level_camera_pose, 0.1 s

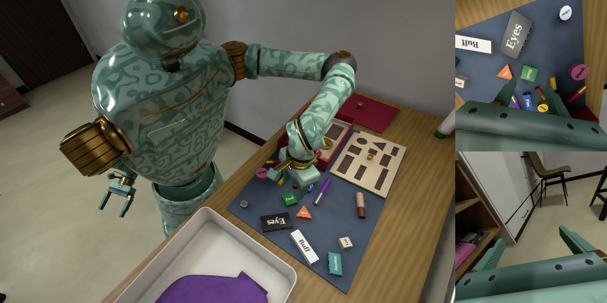R -591 870 467, -33 28 -90, -93 4 36, 110. L 137 558 350, 0 100 1, -36 -1 93, 57. Base. Camera 1367, -7 74 66, 100 9 0
R352717367467528410407504536110 L534640338500600501464499593057 B500500500

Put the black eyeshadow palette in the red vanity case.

L526642326500600500478500598057
